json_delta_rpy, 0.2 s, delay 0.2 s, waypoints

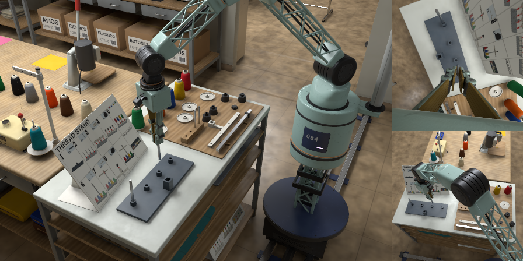R 733 -502 199, -2 1 -100, -42 -91 0, 8. Camera 1784 256 1155, -71 -40 -58, -48 88 0

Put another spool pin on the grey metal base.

{"arm": {"position": {"x": 93.2, "y": 6.0, "z": -13.4}, "rotation": {"roll": -0.3, "pitch": -1.1, "yaw": -3.2}, "grip": 0.00}}
